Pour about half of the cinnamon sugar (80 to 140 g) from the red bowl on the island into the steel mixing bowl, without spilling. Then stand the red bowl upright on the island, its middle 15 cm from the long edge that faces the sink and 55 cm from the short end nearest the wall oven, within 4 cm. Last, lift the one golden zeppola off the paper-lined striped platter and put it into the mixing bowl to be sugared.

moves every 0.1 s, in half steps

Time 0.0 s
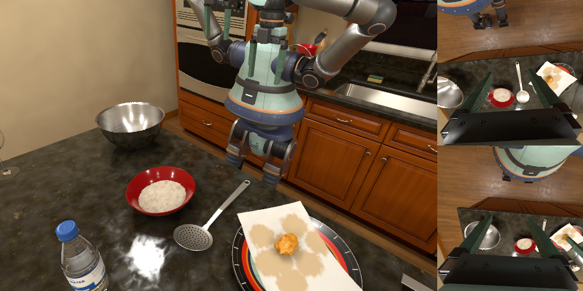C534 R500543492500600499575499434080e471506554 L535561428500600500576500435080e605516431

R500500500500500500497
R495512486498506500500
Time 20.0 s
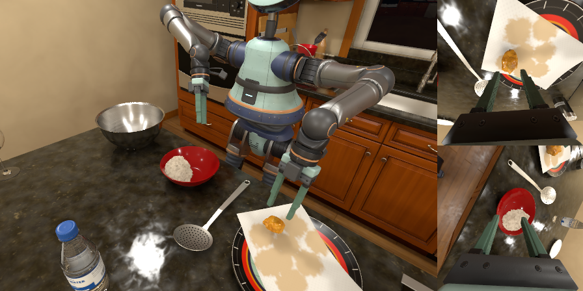C534 R489603437511584446480449416050e450533530 L542618354477596484570504428044e609553411

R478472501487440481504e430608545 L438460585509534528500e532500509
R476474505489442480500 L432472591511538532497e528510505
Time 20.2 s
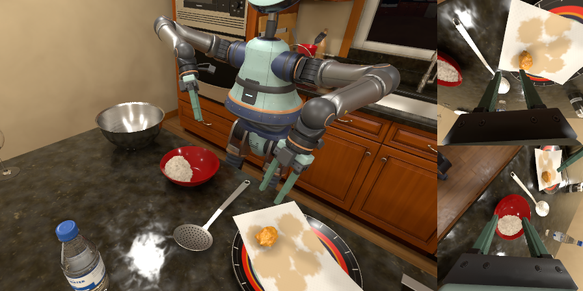C534 R486600437529580447495446416054e442546535 L535614363466593490559513420041e613553411

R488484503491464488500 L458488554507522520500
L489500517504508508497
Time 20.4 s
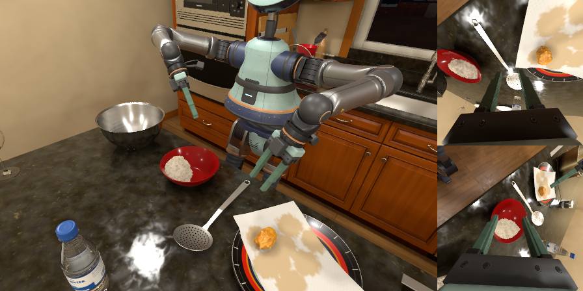C534 R484598438540576449503443418054e439552537 L530612369458591496550520416038e615554412

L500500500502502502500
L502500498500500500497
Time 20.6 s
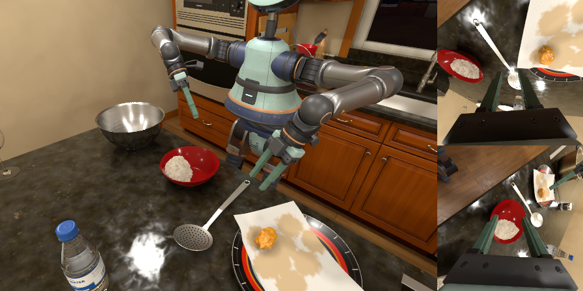C534 R485598437541576449505443418054e439552537 L530612370457590498549521415035e615554412

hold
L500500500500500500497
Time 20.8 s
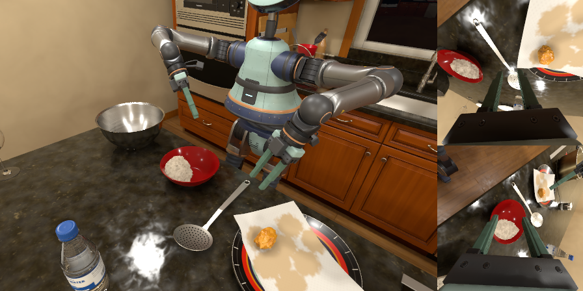C534 R484598437541576449505443418054e439552537 L530612370457590498549521415032e615554412

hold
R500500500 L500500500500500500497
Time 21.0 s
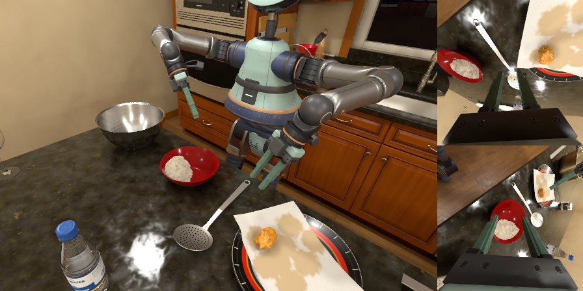C534 R485598437541576449505443418054e439552536 L530612370457590498549521415029e615554412

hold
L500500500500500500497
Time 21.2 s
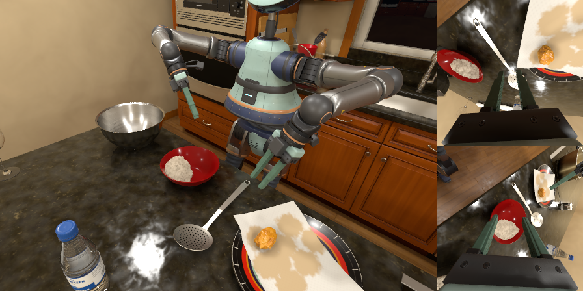C534 R485598437541576449505443418054e439552536 L530612370457590498549521415026e615554412

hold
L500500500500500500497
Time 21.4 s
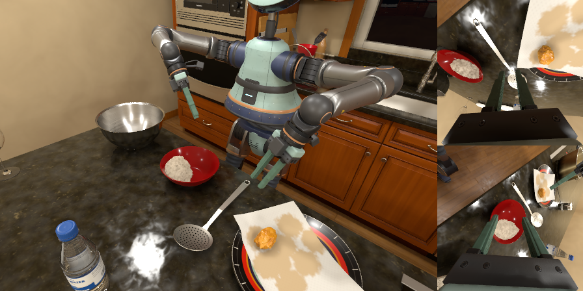C534 R485598437541576449505443418054e439552536 L530612370457590498549521415023e615554412

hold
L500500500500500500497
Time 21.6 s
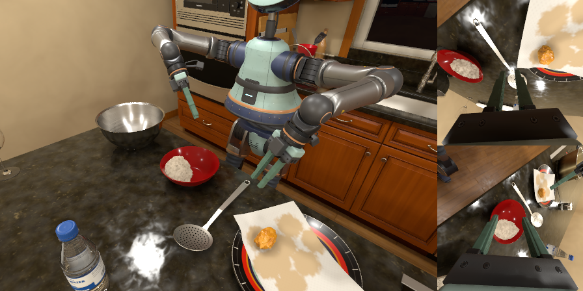C534 R485598437541576449505443418054e439552536 L530612370457590498549521415020e615554412

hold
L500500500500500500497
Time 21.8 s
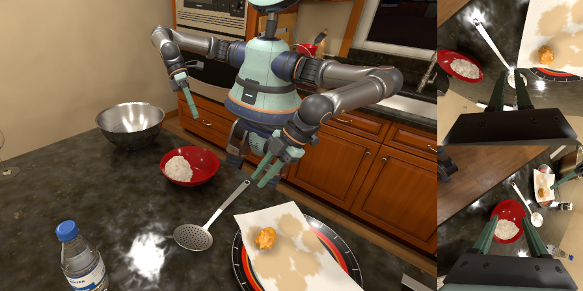C534 R485598437541576449505443418054e439552536 L530612370457590498549521415017e615554412

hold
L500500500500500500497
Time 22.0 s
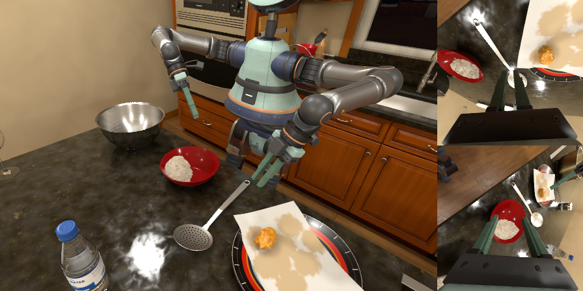C534 R485598437541576449505443418054e439552536 L530612370457590498549521415014e615554412

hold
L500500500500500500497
